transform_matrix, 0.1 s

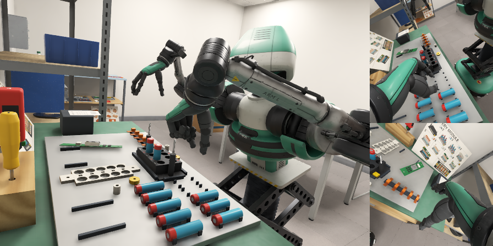R 421 -308 185, 0 0 -100, 100 0 0, 96, tips 15 -12 123, 21 106 124, 4 106 125, -13 107 122, -28 104 102. L 511 183 140, -31 2 -95, -2 100 3, 13, tips 15 -27 124, 15 -67 125, 6 -43 74, -10 -40 66, -21 -39 60. Base. Camera 821 587 313, -54 -81 -24, -84 52 13
right matrix: -0.001 1.000 -0.004 0.421 1.000 0.001 0.004 -0.308 0.004 -0.004 -1.000 0.185; gripper: 0.096; thumb: 0.015 -0.012 0.123; index: 0.021 0.106 0.124; middle: 0.004 0.106 0.125; ring: -0.013 0.107 0.122; little: -0.028 0.104 0.102
left matrix: -0.951 -0.018 -0.307 0.511 -0.027 0.999 0.022 0.183 0.307 0.029 -0.951 0.140; gripper: 0.013; thumb: 0.015 -0.027 0.124; index: 0.015 -0.067 0.125; middle: 0.006 -0.043 0.074; ring: -0.010 -0.040 0.066; little: -0.021 -0.039 0.060
base: 0.000 0.000 0.000

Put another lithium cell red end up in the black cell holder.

left matrix: -0.880 -0.004 -0.475 0.509 -0.023 0.999 0.034 0.210 0.475 0.041 -0.879 0.105; little: -0.021 -0.039 0.059
